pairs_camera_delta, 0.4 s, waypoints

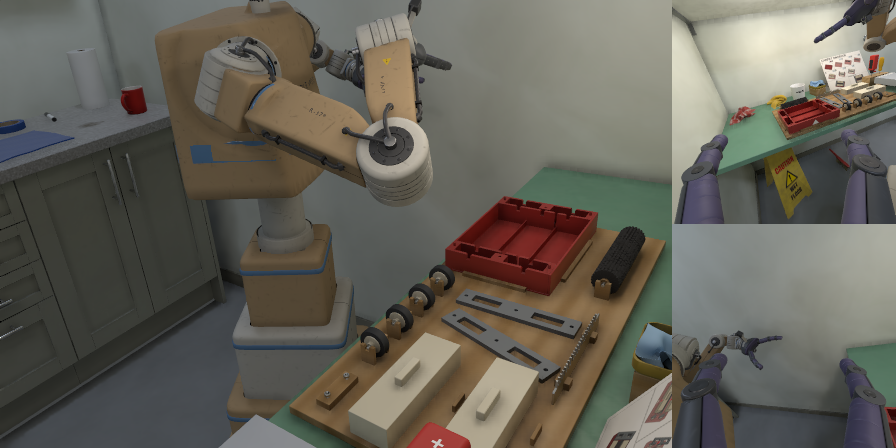R 148 -335 1106, 30 -26 92, 89 43 -17, 126, tips 0 -74 146, 0 74 147. L 155 -337 1429, 61 45 -66, -79 45 -42, 126, tips 0 75 146, 0 -74 147. Base. Camera 1409, -9 -90 -43

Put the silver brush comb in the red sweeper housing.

R: position x=+24 y=+29 z=+8 rotation rx=+1.6 ry=-5.9 rz=+24.6 | L: position x=+0 y=+0 z=+0 rotation rx=+0.1 ry=+0.0 rz=+0.0 | base forward=+0 left=+0 turn_left=+0.0
